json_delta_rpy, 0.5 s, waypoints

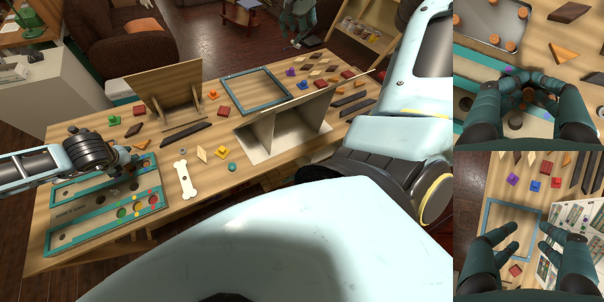R 544 -531 292, 6 -34 -94, -98 -17 0, 32, tips 19 -24 131, 19 24 131, -19 24 131, -19 -24 131. L 479 184 68, 41 12 -91, 28 -96 0, 0, tips 19 10 128, 19 -6 127, -19 -17 131, -19 18 131. Base. Camera 112 -32 557, 42 -23 -88, -47 -88 0

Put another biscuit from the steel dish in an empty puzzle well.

{"right": {"position": {"x": 0.1, "y": 0.6, "z": 0.2}, "rotation": {"roll": -0.2, "pitch": 0.0, "yaw": 0.0}, "thumb": {"thumb_x": 0.0, "thumb_y": -0.7, "thumb_z": -0.1}, "index": {"index_x": 0.0, "index_y": 0.3, "index_z": 0.1}, "middle": {"middle_x": 0.0, "middle_y": 0.3, "middle_z": 0.1}, "ring": {"ring_x": 0.0, "ring_y": -0.3, "ring_z": 0.1}}, "left": {"position": {"x": 0.9, "y": 0.8, "z": -14.7}, "rotation": {"roll": 0.0, "pitch": 0.0, "yaw": -0.1}, "grip": 0.28, "thumb": {"thumb_x": 0.0, "thumb_y": 13.9, "thumb_z": 3.5}, "index": {"index_x": 0.0, "index_y": -18.0, "index_z": 4.4}, "middle": {"middle_x": 0.0, "middle_y": -7.1, "middle_z": 0.1}, "ring": {"ring_x": 0.0, "ring_y": 7.3, "ring_z": -0.2}}, "base": {"forward": 0.0, "left": 0.2, "turn_left": 0.0}}
